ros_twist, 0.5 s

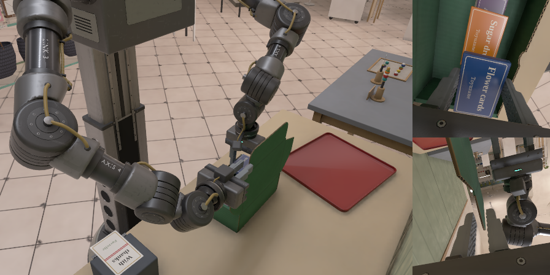R 530 -119 251, -1 100 -8, -100 -1 0, 16. L 438 41 105, 0 0 -100, -100 -1 0, 57. Base. Camera 834 -697 792, -48 66 -58, 79 61 4

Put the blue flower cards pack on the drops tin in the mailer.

right_twist: {linear: {x: 0.009, y: -0.003, z: -0.010}, angular: {x: 0.12, y: 0.02, z: -0.03}}
right_gripper: {position: 0.016}
left_twist: {linear: {x: 0.013, y: -0.081, z: -0.090}, angular: {x: 0.00, y: 0.00, z: -0.03}}
left_gripper: {position: 0.047}
cmd_vel: {linear: {x: 0.000, y: 0.000}, angular: {z: 0.000}}
